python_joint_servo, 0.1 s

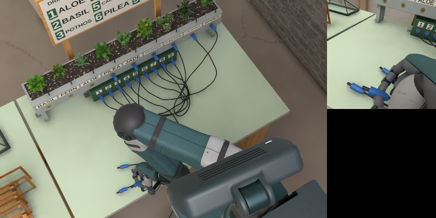R joints -38 74 137 -72 47, 303 233 55, -9 49 -87, 100 3 -9, 1, tips 18 33 107, 19 55 109, 6 43 67. Torso joints 781. Base. Camera -135 363 1684, 36 -20 -91, -50 -87 -1
arm.servo_j([-0.659, 1.288, 2.385, -1.259, 0.825])
arm.gripper.move(0.001)
arm.move_thumb(0.018, 0.033, 0.107)
arm.move_index(0.019, 0.055, 0.109)
arm.move_middle(0.006, 0.043, 0.067)
torso.move(0.781)
base.move(0.000, 0.000, 0.000)

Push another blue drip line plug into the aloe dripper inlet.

arm.servo_j([-0.626, 1.112, 2.460, -1.083, 1.046])
arm.gripper.move(0.000)
arm.move_thumb(0.019, 0.043, 0.101)
arm.move_index(0.021, 0.042, 0.102)
arm.move_middle(0.006, 0.043, 0.064)
